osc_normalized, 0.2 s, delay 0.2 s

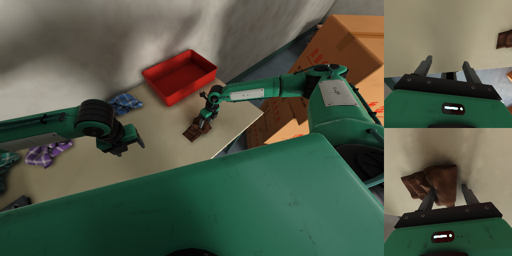R 500 -194 22, -11 21 -97, 45 -86 -24, 68. L 349 167 210, -1 0 -100, 15 -99 0, 79. Base. Head -14 60. Camera 118 -16 684, 48 -12 -87, -25 -97 0

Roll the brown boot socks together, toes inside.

[-0.014, 0.022, -0.002, 0.006, 0.005, 0.000, 0.09, 0.000, 0.000, 0.000, 0.000, 0.000, 0.000, -0.44, 0.000, 0.000, 0.000, 0.000, 0.000]
